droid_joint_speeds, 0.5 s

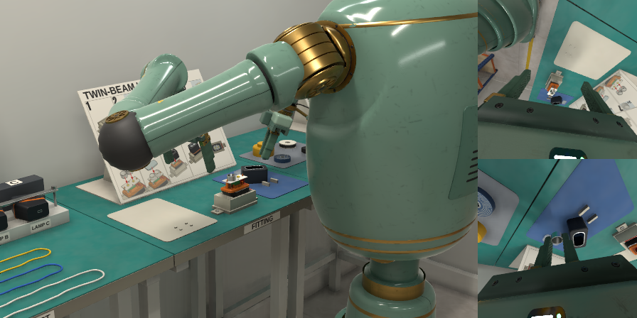R joints 45 38 -43 92 86 -94 10, 531 -217 67, 21 28 -94, -79 61 0, 21. L joints 54 58 -53 125 110 -98 9, 395 194 170, 6 -35 -93, 98 17 0, 99. Torso joints 347. Base. Camera -591 1109 605, 64 -70 -31, -74 -68 0

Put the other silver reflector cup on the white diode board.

[0.16, -0.19, -0.24, 0.29, 0.18, -0.28, 0.14, 0.84, 0.00, 0.00, 0.00, 0.00, 0.00, 0.00, 0.00, 0.10, 0.000, 0.000, 0.000, 0.000]
